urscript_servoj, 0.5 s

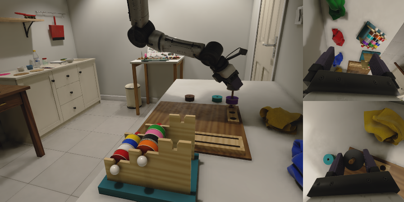R joints -39 18 -72 105 1 -52 123, -187 85 129, -32 55 -77, 87 50 0, 51. L joints 56 15 -41 79 45 -115 39, 606 135 401, 0 0 -100, 0 -100 0, 94. Torso joints 586. Base. Camera 654 6 356, -88 -31 -35, -32 95 -6
servoj([-0.6790, 0.3113, -1.2634, 1.8409, 0.0151, -0.9040, 2.1432]) # right
rq_move(117) # right
servoj([0.9700, 0.2574, -0.7079, 1.3866, 0.7934, -2.0089, 0.6828]) # left
rq_move(0) # left
set_torso([0.586])
set_base([0.000, 0.000, 0.0000])

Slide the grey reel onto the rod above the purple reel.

servoj([-0.6240, 0.2926, -1.2653, 1.7145, 0.0698, -0.8102, 2.1313]) # right
rq_move(82) # right
